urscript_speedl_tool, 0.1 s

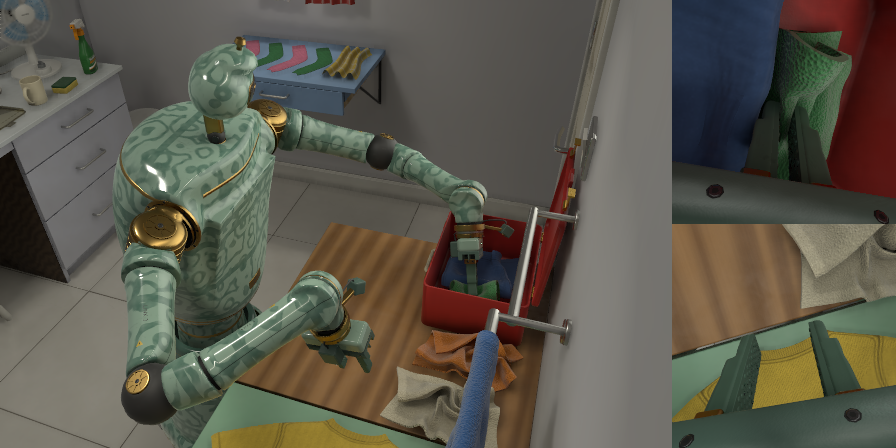R -1 874 715, 28 95 16, 90 -20 -39, 39. L 279 990 1015, 3 80 -60, -29 -57 -77, 9. Base. Camera 1026, -2 61 79, 100 4 0

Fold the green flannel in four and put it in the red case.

speedl(in_tool([0.000, 0.000, 0.000, 0.00, 0.00, 0.00]), a=5) # right
rq_move(164) # right
speedl(in_tool([0.007, 0.010, -0.029, 0.11, 0.00, 0.03]), a=5) # left
rq_move(241) # left
set_base([0.000, 0.000, 0.00])
